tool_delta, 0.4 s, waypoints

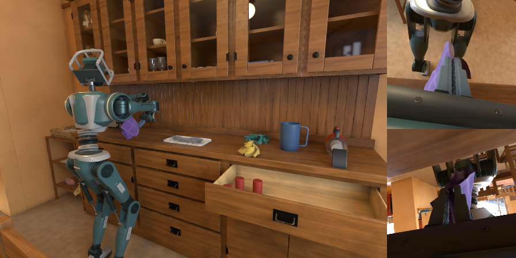R -461 309 1735, -47 62 -63, 81 2 -59, 10. L -511 204 1666, -46 63 -62, -80 -1 59, 2. Base. Camera 599, -1 20 98, 100 3 0

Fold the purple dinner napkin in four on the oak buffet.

R516483483512506511492 L483531487488494511498 B500500500
